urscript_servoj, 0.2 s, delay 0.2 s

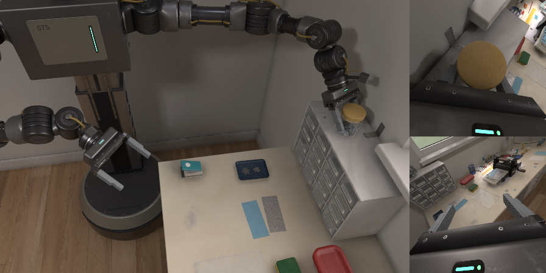R joints 67 5 -65 96 -37 -43 -98, 596 178 340, 58 73 -37, 78 -62 0, 110. L joints 78 84 -64 54 -58 -3 -100, 499 852 309, 61 27 -74, 41 -91 0, 69. Torso joints 840. Camera 1135 279 1084, -64 11 -76, 16 99 1
servoj([1.1699, 0.0786, -1.1341, 1.6831, -0.6408, -0.7561, -1.7097]) # right
rq_move(0) # right
servoj([1.3611, 1.4643, -1.1223, 0.9458, -1.0193, -0.0542, -1.7430]) # left
rq_move(95) # left
set_torso([0.840])

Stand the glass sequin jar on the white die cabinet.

servoj([1.1702, 0.0774, -1.1344, 1.6819, -0.6407, -0.7562, -1.7099]) # right
servoj([1.3452, 1.4688, -1.1270, 0.9556, -1.0022, -0.0500, -1.7303]) # left
rq_move(118) # left
